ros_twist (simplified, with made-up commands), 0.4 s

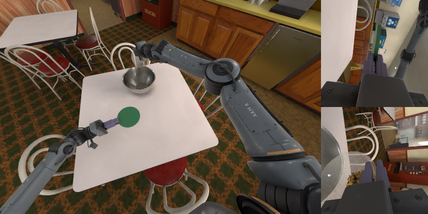R 894 -181 1065, 89 21 -40, 40 2 92, 11. L 541 87 919, 0 -100 0, 0 0 100, 7. Base. Head -26 60. Camera 220 -30 1480, 45 -22 -86, -44 -90 0

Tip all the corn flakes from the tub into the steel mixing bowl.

right_twist: {linear: {x: -0.022, y: 0.068, z: -0.065}, angular: {x: -0.60, y: -0.28, z: 0.16}}
right_gripper: {position: 0.000}
left_twist: {linear: {x: 0.000, y: 0.000, z: 0.000}, angular: {x: 0.00, y: 0.00, z: 0.00}}
left_gripper: {position: 0.006}
cmd_vel: {linear: {x: 0.000, y: 0.000}, angular: {z: 0.000}}
head: {pan: 0.00, tilt: 0.00}
